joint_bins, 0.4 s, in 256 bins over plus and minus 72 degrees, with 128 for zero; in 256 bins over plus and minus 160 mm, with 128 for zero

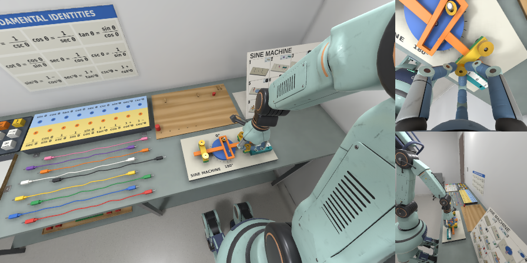R joints 14 4 136 5 31 60, 290 -74 68, 0 0 -100, 21 -98 0, 18, tips 0 -17 145, 15 7 145, -13 11 145. Torso joints 199. Base. Camera 45 193 635, 53 -13 -84, -24 -97 0

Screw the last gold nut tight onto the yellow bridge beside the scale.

128 128 128 128 127 148 7 128 128 128 128 129 128 126 125 128 128 128 128 128
